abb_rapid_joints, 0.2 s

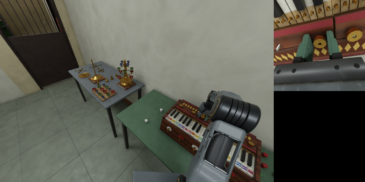R joints 33 39 84 0 57 -167, 504 -285 196, 0 0 -100, 72 70 0, 31. Torso joints 472. Base. Camera 26 171 792, 78 4 -62, 5 -100 0
MoveAbsJ [32.7,39.2,83.7,0.1,57.2,-167.1], vmax, fine, tool0;
g_MoveTo 31.5;
Set_torso [472.0];
Set_base [0.0,0.0,0.0];

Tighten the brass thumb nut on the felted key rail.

MoveAbsJ [32.7,39.2,83.6,0.1,57.2,-167.9], vmax, fine, tool0;
g_MoveTo 19.5;
Set_base [0.2,0.0,0.0];
